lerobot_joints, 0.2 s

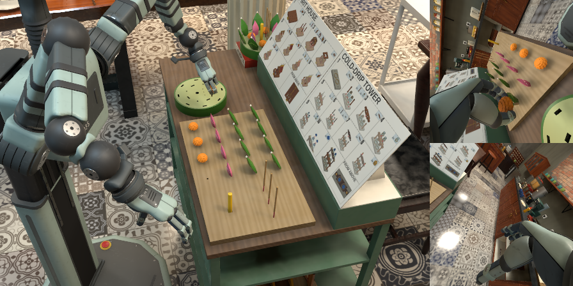R joints 155 -18 -61 119 -61 -15 -7, 443 -330 439, 0 0 -100, 100 0 0, 81, tips 13 -10 103, 18 89 104, 3 90 105, -11 90 102. L joints 145 57 -55 100 -49 -21 -119, 325 509 147, 29 18 -94, -54 84 0, 26, tips 13 -19 104, 20 -57 105, 5 -58 105, -8 -34 53. Torso joints 792. Base. Camera 695 -876 1214, -19 71 -68, 97 24 -2
{"right_j1.pos": 155.0, "right_j2.pos": -18.5, "right_j3.pos": -61.3, "right_j4.pos": 118.5, "right_j5.pos": -61.0, "right_j6.pos": -14.5, "right_j7.pos": -7.0, "right_grip.pos": 100, "right_thumb_x.pos": 12.5, "right_thumb_y.pos": -10.3, "right_thumb_z.pos": 103.3, "right_index_x.pos": 17.8, "right_index_y.pos": 89.0, "right_index_z.pos": 104.3, "right_middle_x.pos": 3.3, "right_middle_y.pos": 89.6, "right_middle_z.pos": 105.3, "right_ring_x.pos": -10.5, "right_ring_y.pos": 89.9, "right_ring_z.pos": 102.2, "left_j1.pos": 144.7, "left_j2.pos": 56.8, "left_j3.pos": -55.4, "left_j4.pos": 99.7, "left_j5.pos": -49.1, "left_j6.pos": -21.0, "left_j7.pos": -119.2, "left_grip.pos": 32, "left_thumb_x.pos": 13.1, "left_thumb_y.pos": -19.0, "left_thumb_z.pos": 104.0, "left_index_x.pos": 19.8, "left_index_y.pos": -57.0, "left_index_z.pos": 105.0, "left_middle_x.pos": 5.2, "left_middle_y.pos": -57.8, "left_middle_z.pos": 105.2, "left_ring_x.pos": -8.0, "left_ring_y.pos": -33.7, "left_ring_z.pos": 53.3, "t1.pos": 791.8, "forward.pos": 0.0, "left.pos": 0.0, "turn_left.pos": 0.0}

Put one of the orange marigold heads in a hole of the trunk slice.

{"right_j1.pos": 155.0, "right_j2.pos": -18.5, "right_j3.pos": -61.3, "right_j4.pos": 118.5, "right_j5.pos": -61.0, "right_j6.pos": -14.5, "right_j7.pos": -7.0, "right_grip.pos": 100, "right_thumb_x.pos": 12.5, "right_thumb_y.pos": -10.3, "right_thumb_z.pos": 103.3, "right_index_x.pos": 17.8, "right_index_y.pos": 89.0, "right_index_z.pos": 104.3, "right_middle_x.pos": 3.3, "right_middle_y.pos": 89.6, "right_middle_z.pos": 105.3, "right_ring_x.pos": -10.6, "right_ring_y.pos": 89.9, "right_ring_z.pos": 102.2, "left_j1.pos": 146.3, "left_j2.pos": 63.1, "left_j3.pos": -57.9, "left_j4.pos": 88.1, "left_j5.pos": -50.6, "left_j6.pos": -25.1, "left_j7.pos": -112.4, "left_grip.pos": 27, "left_thumb_x.pos": 13.0, "left_thumb_y.pos": -21.4, "left_thumb_z.pos": 103.6, "left_index_x.pos": 19.8, "left_index_y.pos": -56.0, "left_index_z.pos": 104.8, "left_middle_x.pos": 5.2, "left_middle_y.pos": -56.4, "left_middle_z.pos": 104.9, "left_ring_x.pos": -8.0, "left_ring_y.pos": -33.7, "left_ring_z.pos": 53.2, "t1.pos": 791.8, "forward.pos": 0.0, "left.pos": -0.1, "turn_left.pos": 0.0}
